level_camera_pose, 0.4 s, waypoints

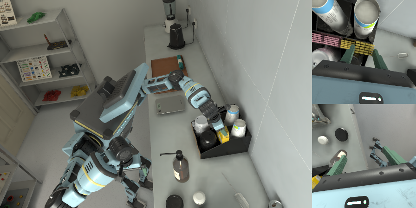R -236 858 452, -1 100 0, -100 -1 -7, 109. L 231 951 728, 43 90 4, 9 0 -100, 53. Base. Camera 1165, -10 69 72, 99 15 0
R441715363499600500400499493109 L558738432543590504509500400053 B500500500

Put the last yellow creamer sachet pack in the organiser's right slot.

L558749432543590504509500400052
